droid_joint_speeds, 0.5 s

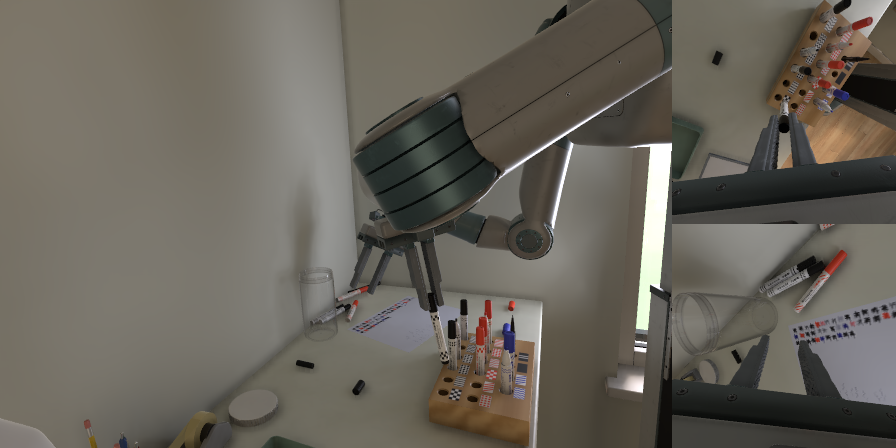R joints 3 3 20 107 21 -89 50, 547 -335 120, 44 19 -88, -80 -36 -48, 45. L joints 64 22 -92 115 73 -90 22, 401 37 230, -17 2 -98, -94 -31 16, 15. Torso joints 920. Base. Camera 476 742 530, 12 -97 -21, -99 -11 -8

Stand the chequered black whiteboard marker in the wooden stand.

[0.43, 0.01, 0.08, -0.74, -0.53, -0.06, 0.59, 0.64, -0.08, 0.02, -0.19, 0.11, -0.40, 0.09, -0.18, 0.93, 0.000, 0.000, 0.000, 0.000]
